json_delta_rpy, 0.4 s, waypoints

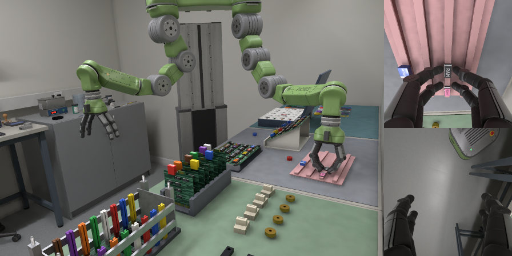R 227 -519 140, 0 0 -100, 57 82 0, 126, tips 18 -74 147, 18 74 147, -18 74 147, -18 -74 147. L 596 263 24, 10 -10 -99, 77 63 1, 17, tips 18 16 147, 18 -16 146, -18 -16 147, -18 16 147. Base. Camera 1348 -353 425, -95 19 -26, 21 98 -6

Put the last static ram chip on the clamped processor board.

{"right": {"position": {"x": 0.6, "y": 0.2, "z": 0.0}, "rotation": {"roll": 0.0, "pitch": 0.1, "yaw": 0.0}, "middle": {"middle_x": 0.0, "middle_y": -0.1, "middle_z": 0.0}}, "left": {"position": {"x": -1.0, "y": -0.6, "z": 7.2}, "rotation": {"roll": -0.1, "pitch": 0.1, "yaw": 0.0}, "grip": 0.00, "thumb": {"thumb_x": 0.0, "thumb_y": -4.7, "thumb_z": -1.9}, "index": {"index_x": 0.0, "index_y": 7.0, "index_z": -2.0}, "middle": {"middle_x": 0.0, "middle_y": 6.6, "middle_z": -1.9}, "ring": {"ring_x": 0.0, "ring_y": -6.1, "ring_z": -2.9}}}
